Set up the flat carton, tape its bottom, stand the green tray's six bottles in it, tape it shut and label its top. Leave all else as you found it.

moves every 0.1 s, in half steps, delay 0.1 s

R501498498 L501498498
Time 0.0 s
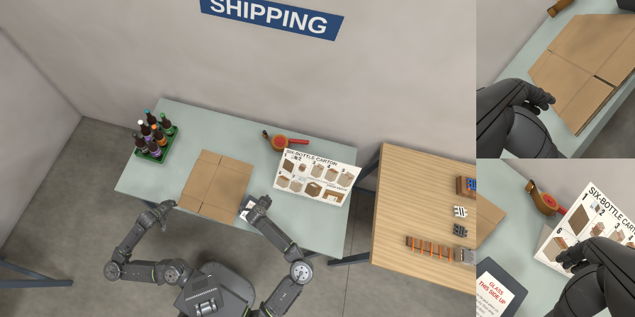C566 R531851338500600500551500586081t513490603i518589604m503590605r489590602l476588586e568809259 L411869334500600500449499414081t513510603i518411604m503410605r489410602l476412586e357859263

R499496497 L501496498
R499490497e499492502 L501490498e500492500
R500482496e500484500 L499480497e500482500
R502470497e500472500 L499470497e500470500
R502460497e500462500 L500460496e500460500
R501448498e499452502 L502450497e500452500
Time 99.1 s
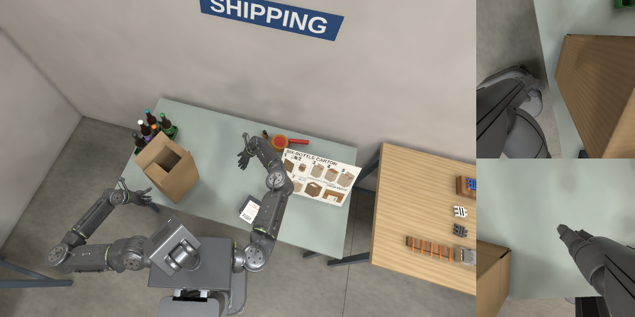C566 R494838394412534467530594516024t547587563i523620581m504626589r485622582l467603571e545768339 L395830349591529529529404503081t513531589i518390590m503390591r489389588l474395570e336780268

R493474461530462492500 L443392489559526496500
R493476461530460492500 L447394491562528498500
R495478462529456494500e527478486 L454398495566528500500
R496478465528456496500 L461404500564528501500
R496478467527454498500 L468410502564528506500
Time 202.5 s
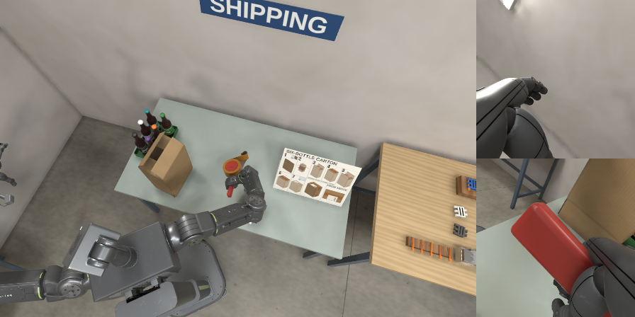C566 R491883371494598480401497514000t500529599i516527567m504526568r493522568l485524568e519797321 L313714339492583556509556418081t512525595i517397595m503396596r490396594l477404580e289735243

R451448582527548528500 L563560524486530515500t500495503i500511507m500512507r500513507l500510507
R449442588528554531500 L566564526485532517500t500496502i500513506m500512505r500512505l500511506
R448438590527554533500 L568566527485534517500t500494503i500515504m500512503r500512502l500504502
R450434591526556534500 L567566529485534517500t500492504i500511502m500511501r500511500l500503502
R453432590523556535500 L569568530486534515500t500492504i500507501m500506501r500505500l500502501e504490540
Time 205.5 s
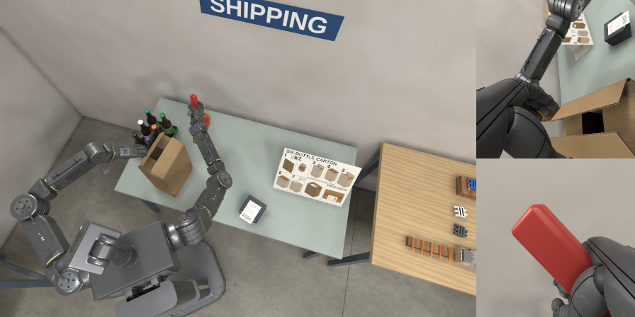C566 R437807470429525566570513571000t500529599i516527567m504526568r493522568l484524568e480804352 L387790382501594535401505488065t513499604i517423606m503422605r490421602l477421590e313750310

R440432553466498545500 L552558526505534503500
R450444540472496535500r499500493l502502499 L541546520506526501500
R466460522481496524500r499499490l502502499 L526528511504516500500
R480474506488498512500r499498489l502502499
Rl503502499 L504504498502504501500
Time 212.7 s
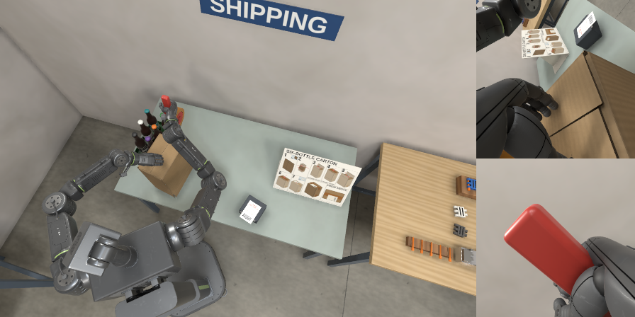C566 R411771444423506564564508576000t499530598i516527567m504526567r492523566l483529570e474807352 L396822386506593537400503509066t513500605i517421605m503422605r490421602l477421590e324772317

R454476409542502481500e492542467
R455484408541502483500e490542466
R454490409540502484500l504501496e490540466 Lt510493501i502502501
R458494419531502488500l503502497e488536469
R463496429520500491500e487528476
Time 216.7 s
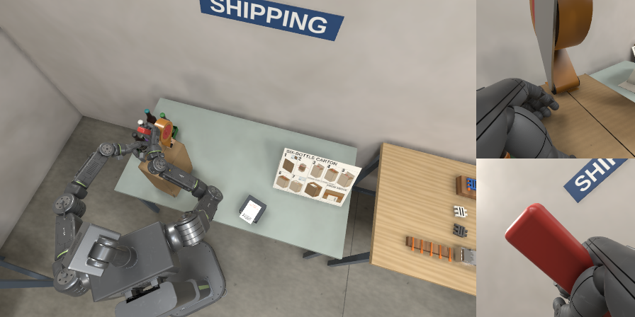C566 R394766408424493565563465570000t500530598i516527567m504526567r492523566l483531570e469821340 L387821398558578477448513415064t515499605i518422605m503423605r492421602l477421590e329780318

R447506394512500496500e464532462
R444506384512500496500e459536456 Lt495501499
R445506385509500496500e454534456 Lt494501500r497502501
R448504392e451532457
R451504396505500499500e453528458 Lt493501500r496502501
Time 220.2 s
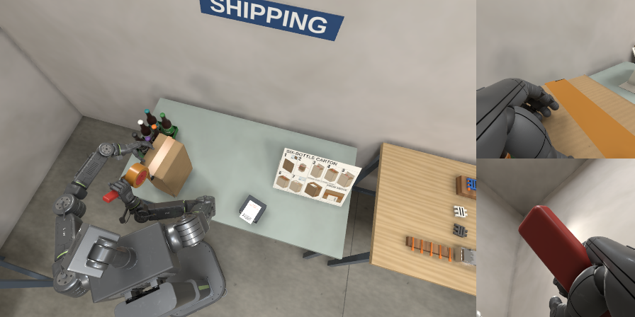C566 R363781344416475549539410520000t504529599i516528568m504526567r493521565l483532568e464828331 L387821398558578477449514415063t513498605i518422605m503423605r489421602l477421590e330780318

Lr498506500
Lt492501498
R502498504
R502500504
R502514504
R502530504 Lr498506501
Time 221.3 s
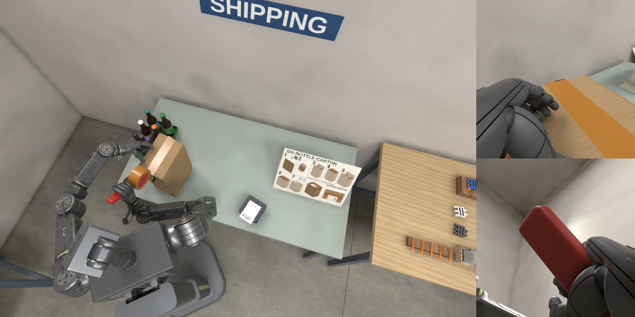C566 R364789344416474548539410519000t504529599i516528568m504526567r493521565l483532568e465828331 L387821398558578477449514415064t513499604i518422605m503423605r489421602l477421590e330780319

R504514505
R502486504 Lr499507501
R502458504
R502438504
R502430504
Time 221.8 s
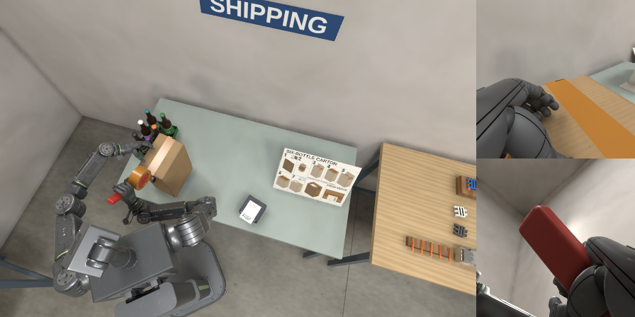C566 R363789344416474548539410520000t504529599i516528568m504526567r493521565l483532568e465828330 L387821398558578477449514415064t513499605i518422605m503423605r490421602l477421590e330780319

R503432502 Lr498507501
R503438502
R503450502
R502462501
R501472498
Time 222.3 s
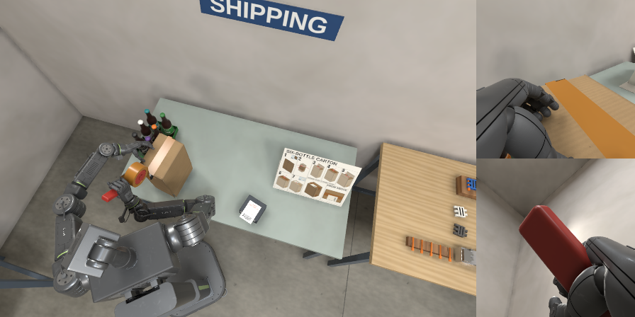C566 R363778344416474548539410519000t504529599i516528568m504526567r493521565l483532568e463827332 L387821398558578478449514415064t513499605i518422605m503423605r490421602l477421590e330780318

R500476496 Lr498508501
R496478488501498498500 Lt490499499r498507501
R492476481497498501500
R487474471488500504500 Lt490498499
R484470465481500508500
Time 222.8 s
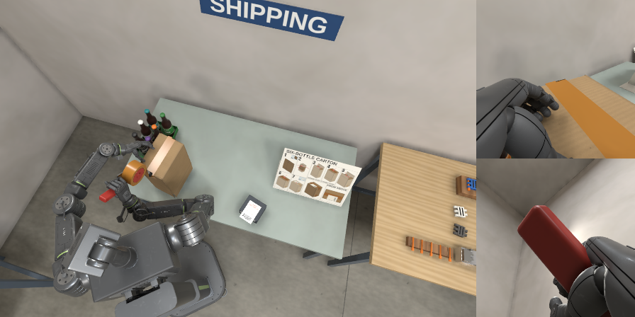C566 R363773343416474548538410519000t503529599i516528568m504526567r493521565l483532568e462827332 L387821398558578478449514415065t513500604i518422605m503423605r490422602l477421590e329780318

R479470457475500511500 Lt490498499
R476470451471500513500 Lt490497499r498506501
R475474448468500514500
R478478452471500513500
R484486465479500508500 L499508497
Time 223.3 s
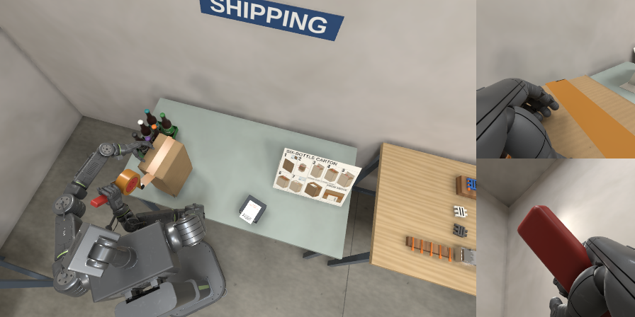C566 R359768334418476552546418534000t503529599i516528568m504526567r493521565l483532568e450832322 L387821398558578478449514415065t513500604i518422605m503423605r490422602l477421590e329780318

L497498501
L486480503500502500500
L475462503r498506500e488476500
L458442503r499502500e479466497
L449430500t504500501r501496499e475462494
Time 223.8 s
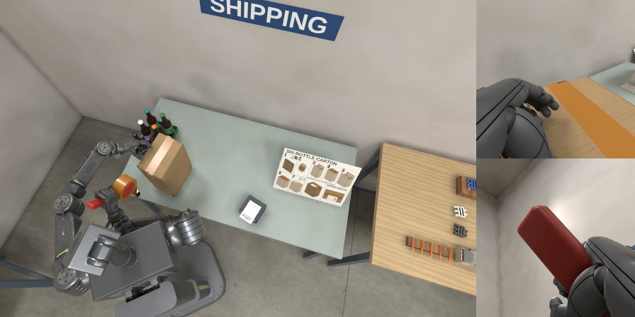C566 R357767332419478554549423541000t503529599i516528568m504526567r493521565l483532568e444834316 L384818399558578477449514415063t504498603i518422605m503423605r488428603l476421590e329779318

L448434494t508501501r501495499e475466494
L452444494501500498500t508501501r501495499e478472494
L468464495r501498500
Lr501499500
L495492497
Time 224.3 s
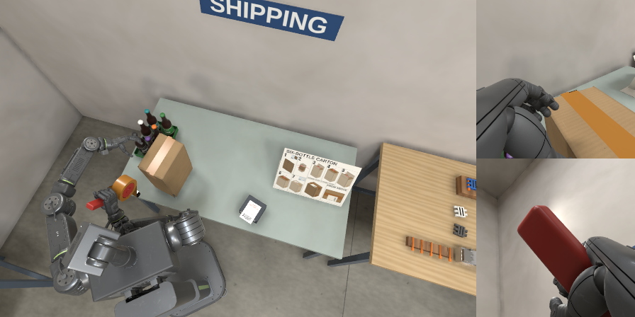C566 R357767331419477554548422540000t503529599i516528568m504526567r493521565l483532568e444834316 L375808399559578478449515415064t512499605i518422605m503423605r489422602l477421590e323773317

hold
hold
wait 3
R503502499 L504500498
R504502500
R504502500 L505500499
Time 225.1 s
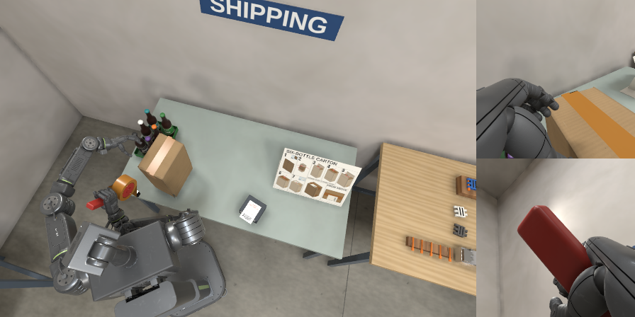C566 R357767331419477554548422540000t503529599i516528568m504526567r493521565l483532568e444834316 L375808399559578478449515415064t512499605i518422605m503423605r489422602l477421590e323772317

hold
hold
hold
hold
B500497503
B499489512
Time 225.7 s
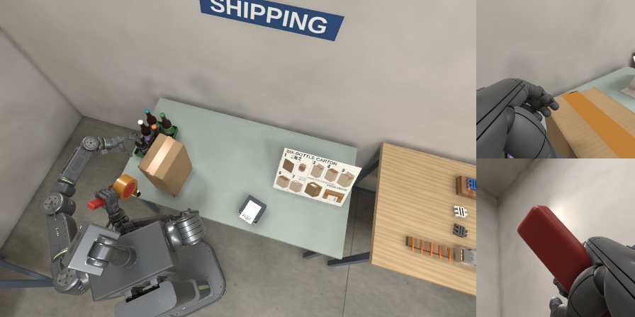C566 R357768331419477554548422540000t503529599i516528568m504526567r493521565l483532568e444834316 L375808399559578478449515415064t512499605i518422605m503423605r489422602l477421590e323772317

B499476526
B499462541
L512498500 B500451553
B500443561
B500438566
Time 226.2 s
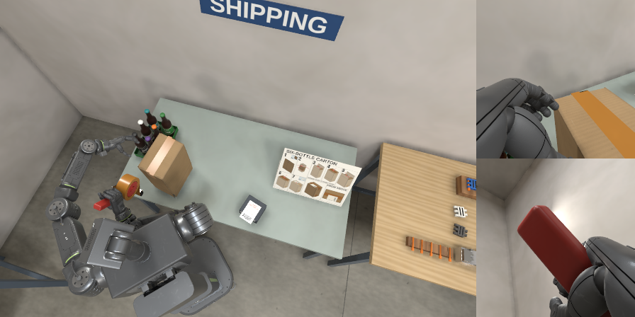C566 R364768330413477543543422546000t503529599i516528568m504526567r493521565l483532568e451834325 L373808399561578486460515409064t512499605i518422605m503423605r489422602l477421590e331772313

B500436568
B500439566
B500445559
R499498497501500498500 B500455549
B500466537
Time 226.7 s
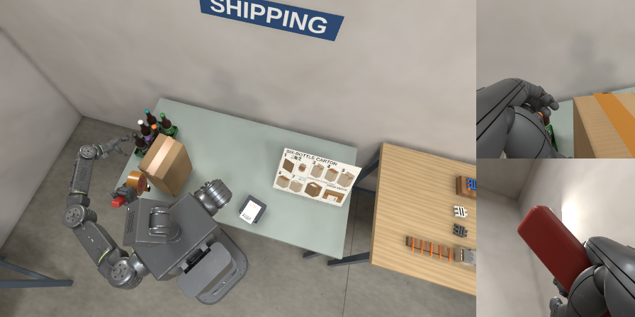C566 R375768330406477524533423554000t503529599i516528568m504526567r493521565l483532568e461834345 L369808400563578499480515403064t512499605i518422605m503423605r489422602l477421590e347772305

B500480522
B501506494
B503519480
B503518480
hold
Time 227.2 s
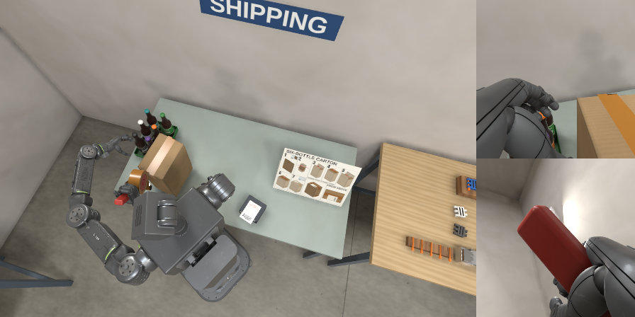C566 R376768331405477521530423556000t503529599i516528568m504526567r493521565l483532568e462834348 L368808400563578501483515403064t512499605i518422605m503423605r490422602l477421590e349772304

hold
hold
hold
hold
hold
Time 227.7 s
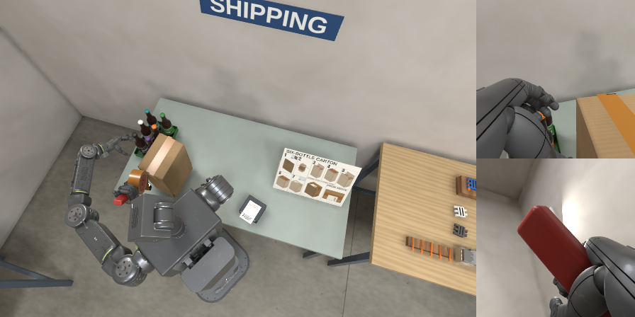C566 R377768332405477522531423556000t503529599i516528568m504526567r493521565l483532568e462834348 L369808401563578500482514403064t512499605i518422605m503423605r490422602l477421590e349772305

hold
hold
hold
hold
hold
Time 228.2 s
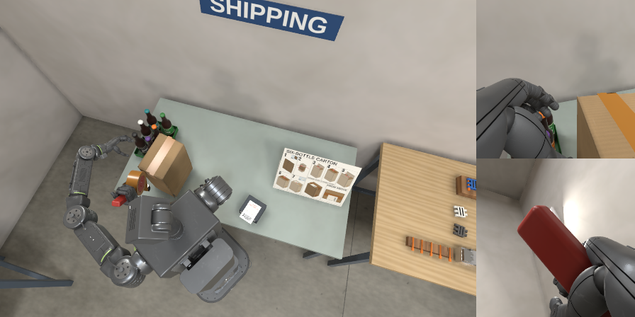C566 R375768331405477521531423555000t503529599i516528568m504526567r493521565l483532568e462834347 L368808400563578500483515403064t512499605i518422605m503423605r490422602l477421590e349772305

hold
hold
hold
hold
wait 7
R497474510504498498500
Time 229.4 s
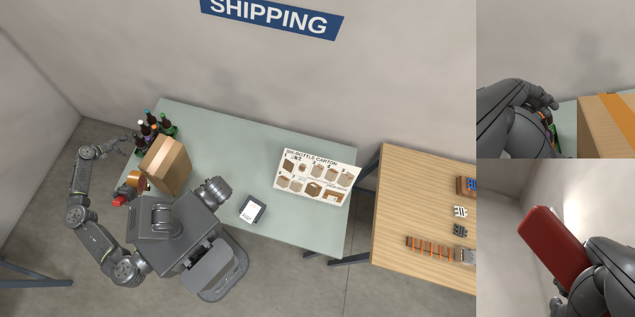C566 R375768331405477521531423555000t503529599i516528568m504526567r493521565l483532568e462834347 L368808400563578500483515403064t512499605i518422605m503423605r490422602l477421590e349772305

R491448523506496494500
R484410542508492491500
R480384556510490487500e443468540
R480372565510488483500e431454557
R481372566511486481500e425438574
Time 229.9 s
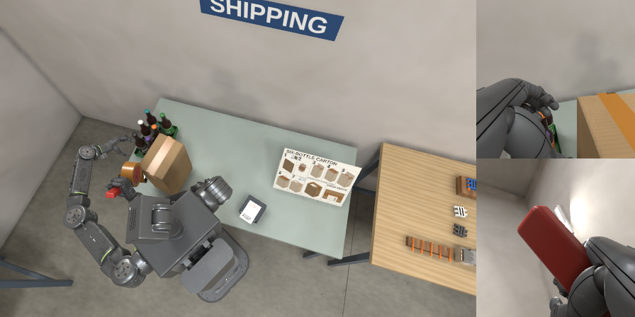C566 R372756337403481517525420554000t503529599i516528568m504526567r493521565l483532568e457832350 L368808400563578500483515403064t512499605i518422605m503423605r490422602l477421590e349772305

R484378565512486477500e428424592
R484384565513486475500e437402616
R488392567513488471500e451384632
R488398570512488468500e468372635
R492406575513490463500e487368630
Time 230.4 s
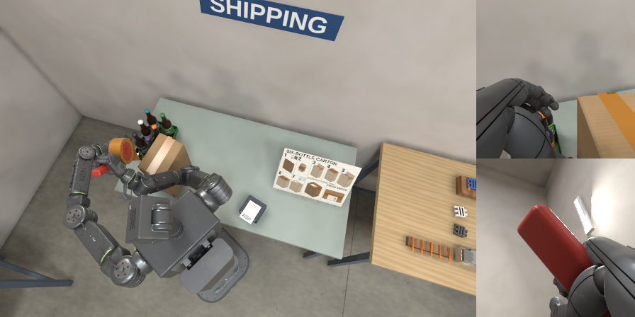C566 R367734350400495508508414551000t503529599i516528568m504526567r493521565l483532568e444818367 L368808400563578500483515403064t512499605i518422605m503423605r490422602l477421590e349772305

R496414577513490459500e506362625
R502426583513490454500e529364618
R507440586514490450500e549368609
R515456588515488448500e571376599
R523474591515488444500e587384588
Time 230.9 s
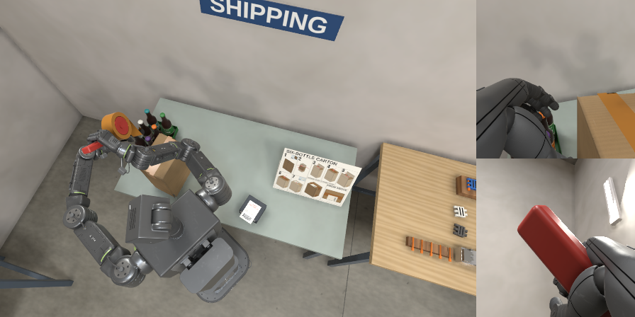C566 R365722365402521501482412544000t503529599i516528568m504526567r493521565l483532568e444793389 L368808400563578500483515403064t512499605i518422605m503423605r490422602l477421590e348772305

R534496595516488439500e605398577
R544516597517486438500e615412565
R560546599518484436500
R572570597518482436500
R583594592518480439500
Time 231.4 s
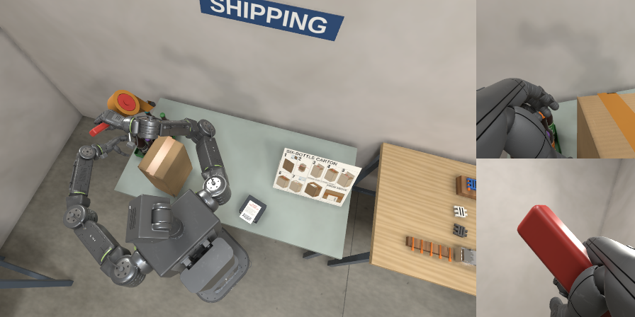C566 R372726383417556496446422533000t503529599i516528568m504526567r493521565l483532568e462776403 L368808400563578500483515403064t512499605i518422605m503423605r490422602l477421590e348772305

R590608582518480443500
R593620570518478450500
R595626559517478456500
R596632551515478463500
R597634544513480466500
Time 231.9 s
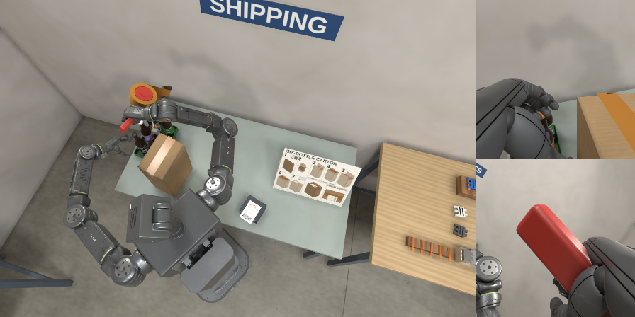C566 R389748399440580493421442516000t502529599i516528568m504526567r493521565l483532568e487776406 L368808400563578500483515403064t512499605i518422605m503423605r490422602l477421590e348772305

R597638540514480469500
R599638536512480472500
R601640530513480475500
R603640527512482477500
R602638524512482479500
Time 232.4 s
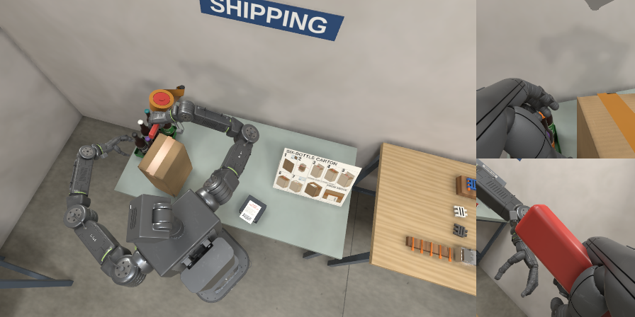C566 R408775407455589492411455502000t502529599i516528568m504526567r493521566l483532569e512779399 L368808400563578500483515403064t512499605i518422605m503423605r490422602l477421590e348772305

R600632520511482481500
R593620516512482484500
R588612513511484486500
R589612511510484487500
R596620511508484486500
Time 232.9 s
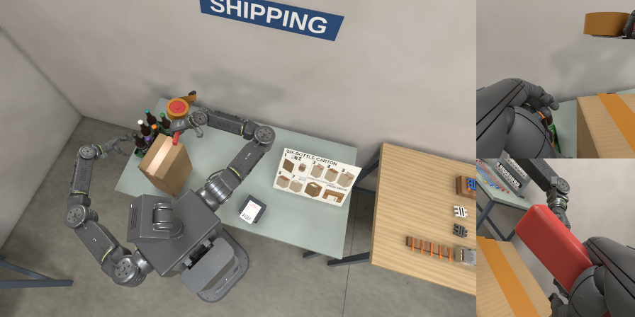C566 R426800411465593492407464489000t502529599i516528568m504526567r492521566l483532569e530768390 L368808400563578500483515403064t512499605i518422605m503423605r490422602l477421590e349772305

R604626509508484486500
R611630509508484486500
R614630508508484486500
R618630506509484485500
R617630503508482484500
